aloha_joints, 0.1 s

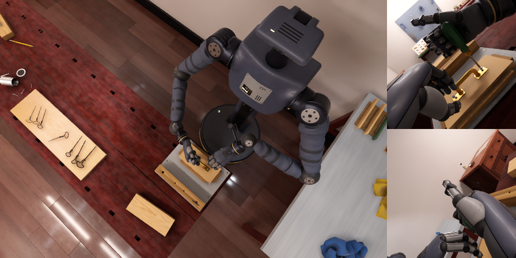R joints 16 29 -39 98 129 -35 -3, 449 23 1065, -34 94 9, 94 34 4, 0, tips 68 94 79, 22 49 70, 5 48 69, -12 43 67, -29 47 61. L joints 28 41 -74 132 -15 -70 67, 412 48 967, 35 -13 -93, -87 32 -38, 21, tips 14 -29 124, 21 -65 125, 4 -65 125, -12 -65 122, -28 -67 109. Torso joints 812. Base. Camera 600 64 2089, -21 -17 -96, -65 76 1
[0.491, 0.708, -1.300, 2.308, -0.263, -1.220, 1.177, 0.21, 0.014, -0.029, 0.124, 0.021, -0.065, 0.125, 0.004, -0.065, 0.125, -0.012, -0.065, 0.122, -0.028, -0.067, 0.109, 0.281, 0.514, -0.685, 1.717, 2.252, -0.606, -0.045, 0.00, 0.068, 0.094, 0.079, 0.022, 0.049, 0.070, 0.005, 0.048, 0.069, -0.012, 0.043, 0.067, -0.029, 0.047, 0.061, 0.812, 0.000, 0.000, 0.000]

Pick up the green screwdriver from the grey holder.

[0.493, 0.707, -1.299, 2.306, -0.259, -1.220, 1.176, 0.21, 0.015, -0.029, 0.124, 0.021, -0.065, 0.125, 0.004, -0.064, 0.125, -0.012, -0.065, 0.121, -0.028, -0.067, 0.109, 0.108, 0.455, -0.678, 1.880, 2.099, -0.057, -0.051, 0.00, 0.065, 0.095, 0.080, 0.023, 0.049, 0.066, 0.005, 0.049, 0.066, -0.012, 0.043, 0.064, -0.029, 0.047, 0.061, 0.811, 0.000, 0.000, 0.000]
